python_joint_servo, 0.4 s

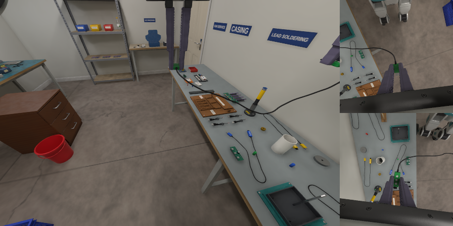R joints 139 41 -124 46 115 -115 0, 486 -451 467, 1 0 -100, 0 100 0, 16. L joints 129 -4 -94 46 -56 112 -125, 459 -16 464, 0 0 -100, 0 100 0, 15. Torso joints 384. Base. Head 0 41. Camera 153 1 561, 75 0 -66, 0 -100 0
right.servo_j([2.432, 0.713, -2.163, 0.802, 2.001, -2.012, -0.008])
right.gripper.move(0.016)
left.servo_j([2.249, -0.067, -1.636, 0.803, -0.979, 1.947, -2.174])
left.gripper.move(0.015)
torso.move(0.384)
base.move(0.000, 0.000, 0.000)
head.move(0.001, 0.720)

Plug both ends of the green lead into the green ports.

right.servo_j([2.427, 0.716, -2.162, 0.798, 2.000, -2.009, -0.013])
right.gripper.move(0.000)
left.servo_j([2.246, -0.081, -1.639, 0.780, -0.983, 1.953, -2.185])
left.gripper.move(0.000)
base.move(-0.063, -0.004, 0.121)
